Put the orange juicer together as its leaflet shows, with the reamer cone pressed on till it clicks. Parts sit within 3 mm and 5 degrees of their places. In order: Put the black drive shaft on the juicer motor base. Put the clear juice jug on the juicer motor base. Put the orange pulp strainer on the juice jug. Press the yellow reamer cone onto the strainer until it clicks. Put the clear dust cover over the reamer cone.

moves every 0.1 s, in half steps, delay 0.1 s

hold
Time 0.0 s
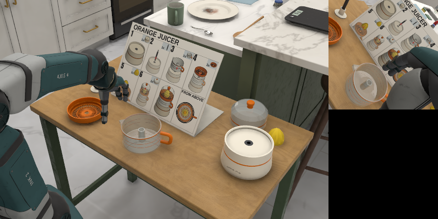C537 R469668475499600500535500594096t515488623i523605624m506606625e434589367

hold
Ri501500500
Ri502500500m501500500
Rm502500500
Rm502500500
hold
Ri501500500
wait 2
B505500500
B518500500
B534500500
B546500500
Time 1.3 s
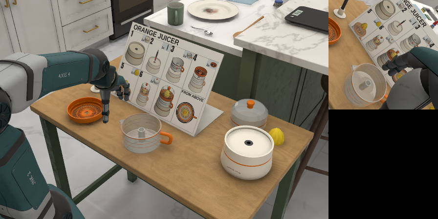C537 R471667476500600500535500594096t515488623i524605624m506606625e436589369

B552500501
B552500501
B545500500
B532500500
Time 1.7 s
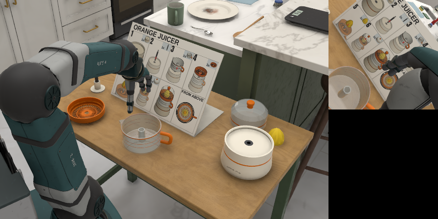C537 R488668489499600500535500594096t515488623i524605624m506606625e453589380

B516500500
hold
hold
hold
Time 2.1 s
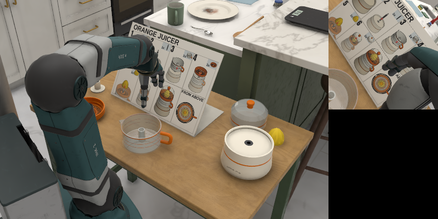C537 R495668494499600500535500594096t515488623i524605624m506606625e460589386

hold
hold
hold
R488502519500494500500t500510501i500486501m500489500
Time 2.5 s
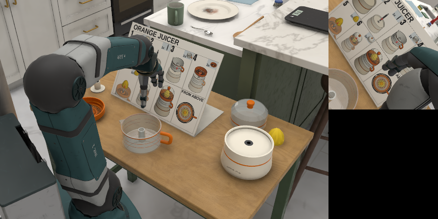C537 R495668493499600500535500594096t515488623i524605624m506606625e460589385

R473504540500490500500t500511501i500485501m500488500
R458508562500484500500t500514501i500488500m500488500
R448508577500480500500t500512500i500489500m500488500
R441510587500480500500t500512500i500488500m500488500
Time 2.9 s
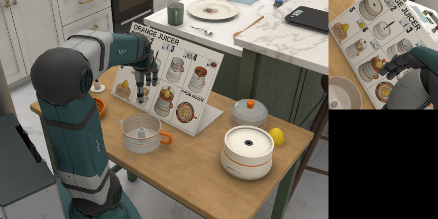C537 R492668499499600500530500595081t515498624i524592626m506596625e463588391

R437512591501482501500t500512500i500488500m500488500
R436512590501482501500t500511500i500488500m500488500
R434510589503482500500t500510500i500489500m500488500
R434510589503484500500t500509500i500494500m500489500
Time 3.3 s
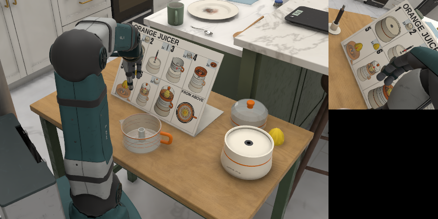C537 R479671519500600499514501599048t515514625i524576626m506579625e467588408

R436510590501486501500t500508500i500496500m500495500
R437512591501486501500t500503500m500497500
R437512591503486500500t500499500
R439512590503488500500t500505499i499497499m500496499
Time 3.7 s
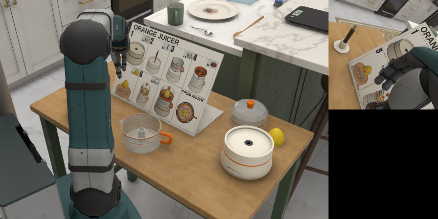C537 R466673538500600499503501600031t515523625i524569626m506570625e467591426

R437512589501488501500t500501500i500499500m500499500
R437514589501490501500t500502500i500501500
R440516588501490501500
R440518588503490500500i500501500
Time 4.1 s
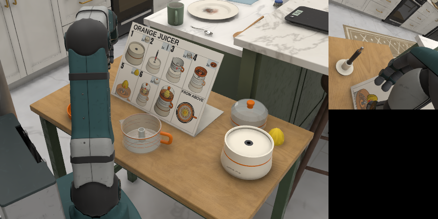C537 R455675555500600499495501600027t515525624i524567625m506567625e464599444

R440518588503492500500
R441520584501492501500
R446522578501494501500
R461526556503496500500
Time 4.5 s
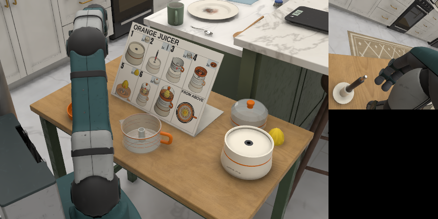C537 R443679574500600499489501599028t515525624i524568625m506568625e459613461

R475526534503496500500
R488516516
R496506504
hold
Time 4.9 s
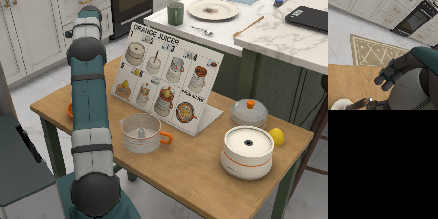C537 R435685584500600500485500599028t515525624i524568625m506568625e456622469

hold
R501518496
R504538493
R502552494
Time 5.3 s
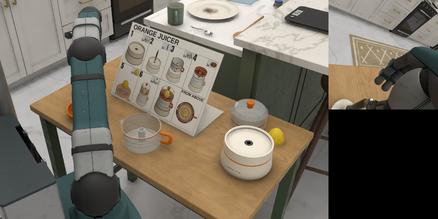C537 R435685584500600500485500599028t515525624i524568625m506568625e456622469

R500556497
R500552497
R501540499
R500530500
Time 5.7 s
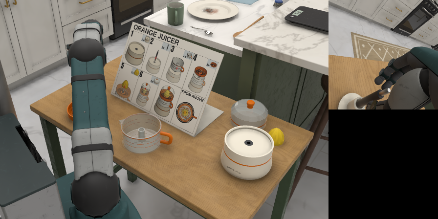C537 R435697583500600500485500599028t515525624i524568625m506568625e456623470

R500524500
R500514500
hold
hold
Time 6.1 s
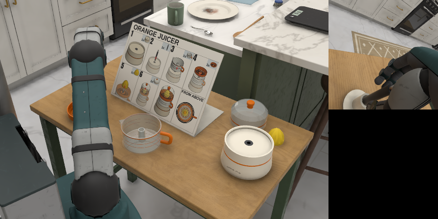C537 R436702583500600500485500599028t515525624i524568625m506568625e456625471

Rt500505500i500495500m500495500
hold
Rt500505500i500495500m500495500
Rt500504500i500495500m500495500
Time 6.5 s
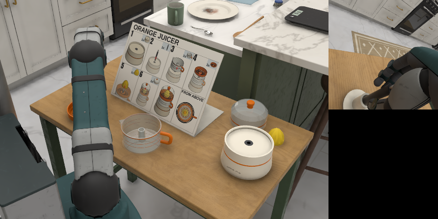C537 R436702583500600500485500599020t515529624i524564625m506564625e456625471

Rt500504500i500495500m500495500
Rt500504500i500495500m500494500
Rt500505500i500494500m500494500
Rt500503500i500494500m500497500
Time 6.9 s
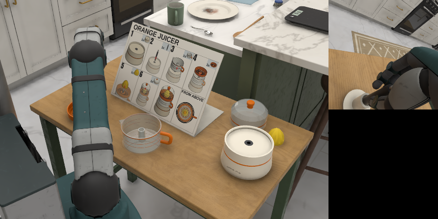C537 R436702583500600500485500599010t516533625i524558626m506558626e456625471

Rt499500500i500494500m500500499
Rt500504499i500499499m500497498
Rt500508498i499499499m500495498
Rt501510497i499499499m500494498
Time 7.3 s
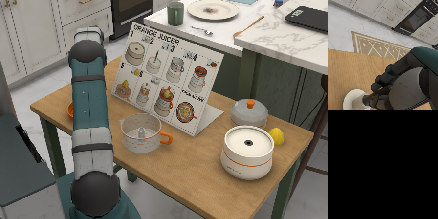C537 R436702583500600500485500599007t515534625i524554625m506557626e456625471

Ri499498499
Ri499497499
Rt500508498
hold
hold
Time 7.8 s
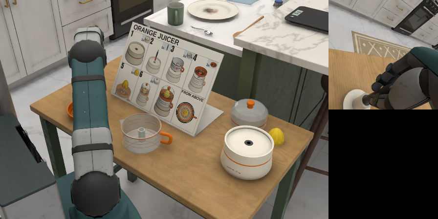C537 R436702583500600500485500599006t516535625i523554625m507557626e456625471

R500476500
R501450499500502500500
R508434494
R519432485500502500500
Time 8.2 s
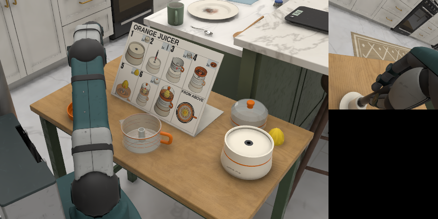C537 R436697583500600500486500599006t516535625i523554625m507557626e456623470

R545446465500506500500
R569464444500510500500
R584474433499514501500
R587478433499514501500t499509497m499494497
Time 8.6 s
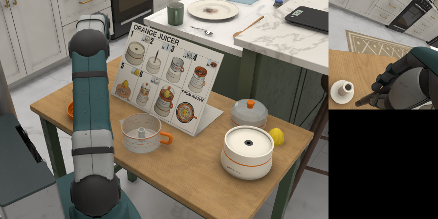C537 R444686576500600501490499599006t516535625i523554625m507557626e460613462

R588480431499514499500t499510496i500496498m499493497
R589482430499514499500t500511496
R591482428499516499500
R591484428499516499500i499497499
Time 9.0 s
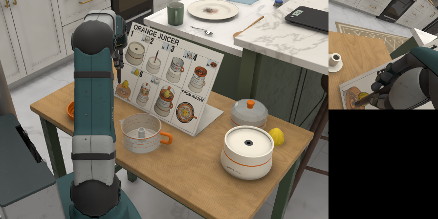C537 R464682560500600501502499600005t516536624i524554625m506557626e466602448

R591484428497518500500m500492497
R589484427497518500500
R589484427499518499500
R591486425499518499500
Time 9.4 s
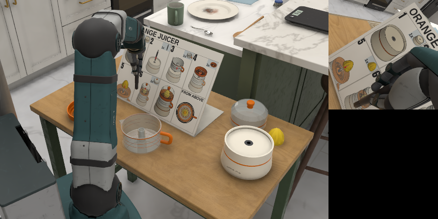C537 R480679546499600500513500599005t516536624i524554625m506557626e470595435

R590488423499520499500
R587490420499522499500
R586492419500522500500
R587494420499522499500
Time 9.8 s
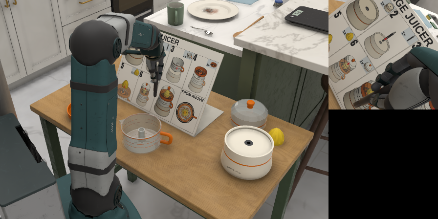C537 R498676530500600501527499596005t516536624i524554625m506557626e472591422

R590494423499524499500
R593494425499526499500
R596492428499526499500
R598492429497526500500
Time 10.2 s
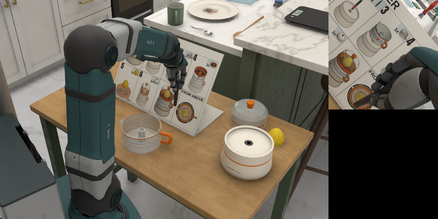C537 R517675513500600501546499589005t516536624i524554625m506557626e471589412

R599492428499526499500
R601492429499528499500t499510497m500492496
R601490429499528499500
R601492429499526499500
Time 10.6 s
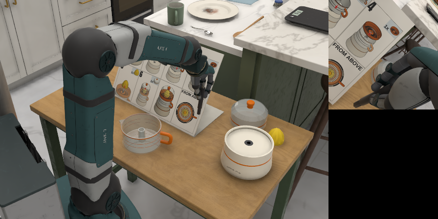C537 R534673500500600501560500580005t516536624i524554625m506557626e471588408

R599492428499526499500
R599494428499526499500
R598496429499526499500
R592498432499524499500
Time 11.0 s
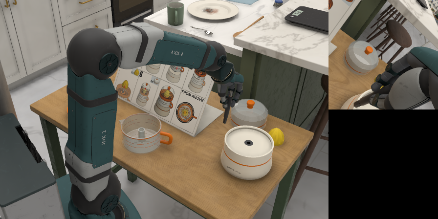C537 R553672486500600500574500567005t516536624i524554625m507557626e473588408

R572506446499518499500
R549512463499512499500
R527512479
Rt498507498i500499500m499493497
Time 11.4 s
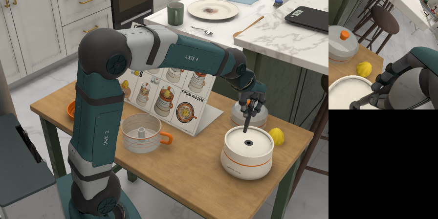C537 R568673476499600500583501556005t516536624i524554625m507557626e478589410

hold
hold
hold
hold
R504518501502498494500
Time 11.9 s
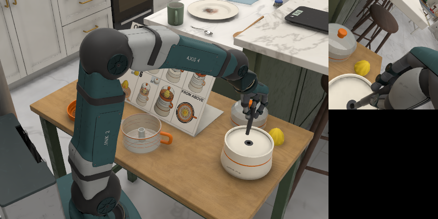C537 R569673475500600500583500556005t515535624i524554625m506557626e479589410

R509536502504496490500
R506540502501496493500
R501530501500498497500
R500524500
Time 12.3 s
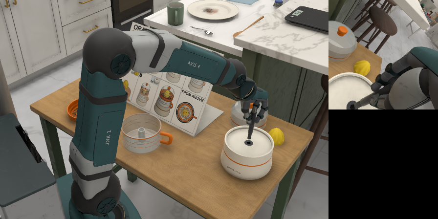C537 R570679475504600501582496558005t515535624i524554625m506557626e480590411

R500522500501500499500
R501516499504506501500
R501506499507512504500
R500502497510516506500
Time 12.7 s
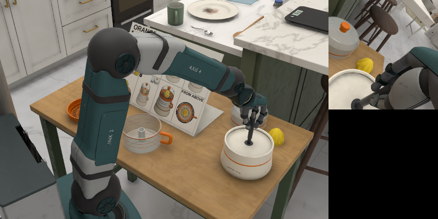C537 R571683475505600502582495556005t515535624i524554625m506557626e482590412

R501502499512518508500t500509497i499499499m500493496
R501502499512518508500i499498499m500492496
R500502497513518506500t500510497
R500500497513518506500
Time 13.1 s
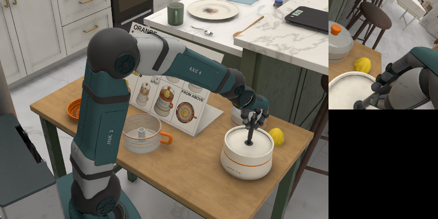C537 R571684475500600510589495545005t515535624i524554625m506557626e482590412

R500500497513518506500
R501500499514518505500t499511497
R500500497514518505500
R500504497513516503500
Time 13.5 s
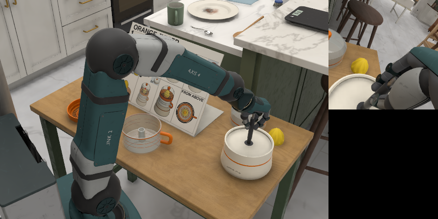C537 R571684475498598520594495532005t515535624i524554625m506556625e481590411

R501508499511512502500
R500518500506508502500
R500524500
R500518500500500500500
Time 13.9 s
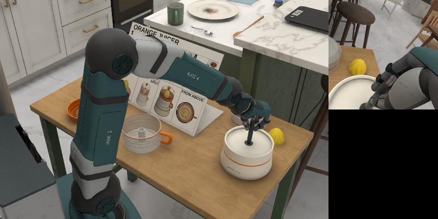C537 R571685475498596527597495523005t515535625i524554625m506557625e481590411

hold
R499500501
hold
hold
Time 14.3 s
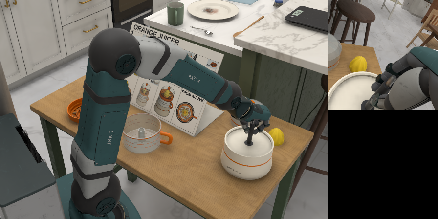C537 R571688475498596527597495523005t515535625i524554625m506557625e483590412

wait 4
Rt500506499i500499500m500496499
Rt500501500i500501500m500499500
Rt500498500i500502500m500502500
R499500501t500496500i500504500m500504500
Rt500493499i500509500m500508499
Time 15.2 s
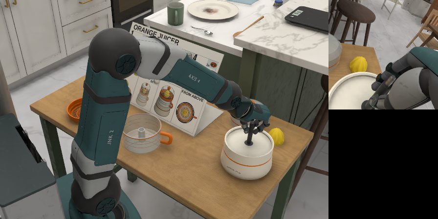C537 R571688475498596527597495523009t515533625i524556625m506558626e483590412

hold
Rt500498500m500504500
Rm500501500
R500486500t500502500
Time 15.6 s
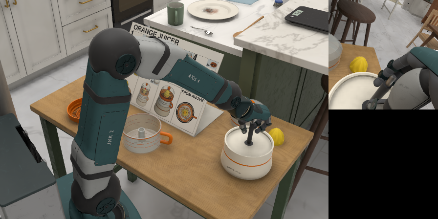C537 R571688475498596527597495523022t515528625i524564625m506565625e482590412

R500464500m500499500
R500442500
R500428500
R495428503500498500500
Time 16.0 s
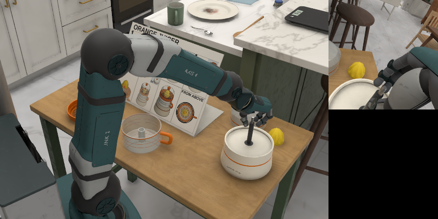C537 R571681475498596527597495523020t515529624i524564625m506564625e479589410

R481438507500496500500
R457454515500490500500t500490500i500510500m500510500
R432470525497484500500
R411484533497478500500
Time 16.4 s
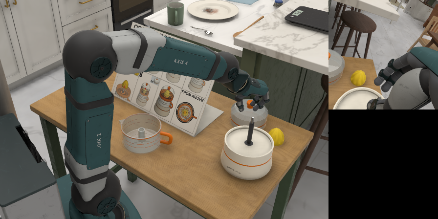C537 R564667477497596527596495528030t515525625i524569625m506569625e472588405

R399490538496474499500
R392496540496470499500
R391500542496468499500
R389504543496466499500
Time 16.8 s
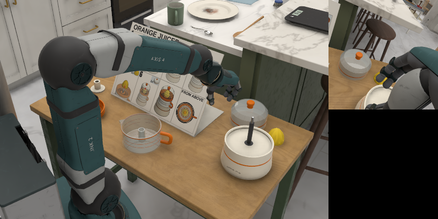C537 R546665483495597523590494544040t515520624i524574625m506574625e463588399

R389508543494464498500
R391514542494464498500
R395518540493462496500
R401524535491462495500
